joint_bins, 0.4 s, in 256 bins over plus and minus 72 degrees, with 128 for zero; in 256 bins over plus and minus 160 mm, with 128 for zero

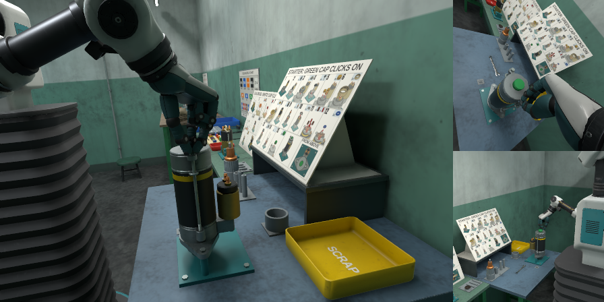R joints 27 54 82 77 -85 -45, 484 -491 252, 2 -2 -100, 75 66 0, 0, tips 16 41 124, 25 55 126, 6 52 124, -10 42 56, -22 42 51. Torso joints 446. Base. Camera 460 -960 361, 17 95 -25, 98 -20 -7

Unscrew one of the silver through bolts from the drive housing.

166 109 82 109 86 61 0 128 128 128 128 128 128 128 128 128 128 129 128 128 128 128 128 128 128 128
